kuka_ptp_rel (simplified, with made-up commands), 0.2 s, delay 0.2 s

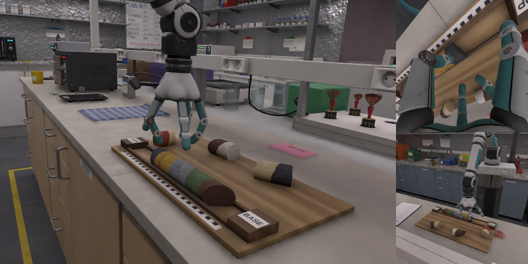R joints 11 48 100 0 33 0, 584 -99 79, -2 0 -100, 98 -18 -2, 63, tips 0 -41 146, 98 -32 140, 22 32 146, -22 32 146, -112 -37 129. Torso joints 837. Camera 138 -648 275, 66 70 -25, 73 -68 4

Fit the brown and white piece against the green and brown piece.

PTP_REL {A1 0.93, A2 5.75, A3 -11.82, A4 2.11, A5 6.24, A6 -3.95}
GRIP(95.0)
SET_thumb({thumb_x 0.0, thumb_y -4.3, thumb_z 0.0})
SET_index({index_x 1.2, index_y -0.1, index_z -1.1})
SET_middle({middle_x 1.4, middle_y 2.5, middle_z 0.1})
SET_ring({ring_x -2.5, ring_y 3.2, ring_z 0.1})
